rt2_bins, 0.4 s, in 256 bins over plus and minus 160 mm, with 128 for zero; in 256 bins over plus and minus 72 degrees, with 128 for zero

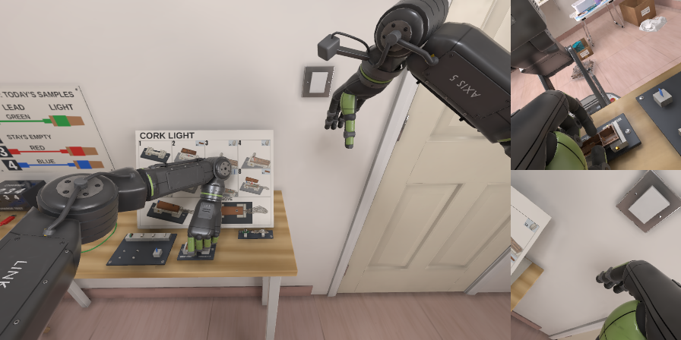R 548 -205 1109, 0 0 -100, 100 0 0, 96, tips 15 -12 123, 21 106 124, 4 106 125, -13 107 122, -28 104 102. L 467 149 814, -7 18 -98, 100 -4 -7, 6, tips 19 -33 105, 18 -62 107, 6 -45 64, -10 -43 56, -22 -42 51. Base. Camera 111 -3 1275, 86 -2 -52, -2 -100 0

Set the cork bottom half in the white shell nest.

0 128 128 128 128 128 128 0 128 128 128 128 128 128 128 128 128 128 128 128 128 128 128 127 128 120 128 128 128 255 128 128 128 128 128 128 128 128 128 128 128 128 128 128 128 128 128 128
